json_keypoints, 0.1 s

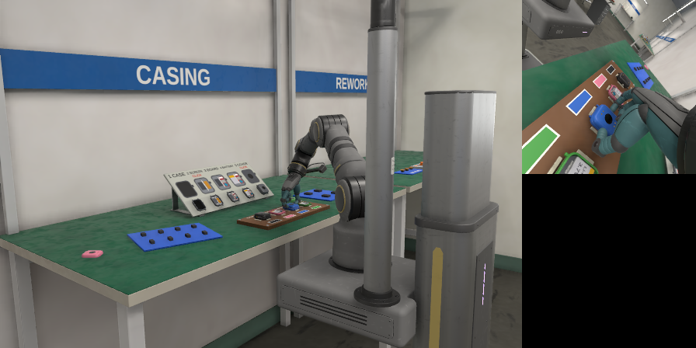R 440 -237 19, 0 0 -100, 2 100 0, 21, tips 14 15 90, 14 62 91, 6 37 57. Base. Camera -432 948 364, 64 -76 -15, -77 -64 -2
{"arm": {"points": [440.6, -237.5, 138.8, 439.8, -257.9, 18.8, 440.5, -216.5, 18.9], "thumb": [13.8, 15.5, 90.5], "index": [14.1, 62.3, 91.5], "middle": [5.6, 36.7, 57.5]}, "base": [0.0, 0.0, 0.000]}

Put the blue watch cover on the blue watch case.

{"arm": {"points": [440.6, -237.6, 138.8, 439.8, -257.9, 18.8, 440.5, -216.7, 18.9], "thumb": [14.3, 15.0, 90.4], "index": [14.1, 62.4, 91.5], "middle": [5.6, 36.6, 57.8]}}
